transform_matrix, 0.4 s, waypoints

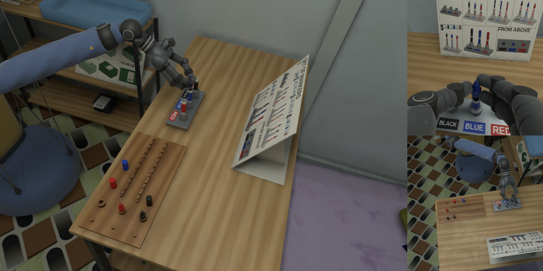R 907 139 164, 80 7 -60, 4 -100 -6, 7, tips 0 -15 176, 15 11 177, -15 17 178. Base. Camera 1149 -723 886, -12 64 -76, 96 28 8
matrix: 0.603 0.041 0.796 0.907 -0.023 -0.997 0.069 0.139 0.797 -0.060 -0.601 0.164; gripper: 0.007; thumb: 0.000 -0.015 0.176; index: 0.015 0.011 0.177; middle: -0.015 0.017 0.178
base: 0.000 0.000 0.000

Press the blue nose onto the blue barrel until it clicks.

matrix: 0.601 0.044 0.798 0.907 -0.024 -0.997 0.073 0.138 0.799 -0.063 -0.598 0.148; gripper: 0.000; thumb: 0.000 -0.009 0.173; index: 0.015 0.007 0.176; middle: -0.015 0.010 0.176
base: -0.001 0.000 0.000
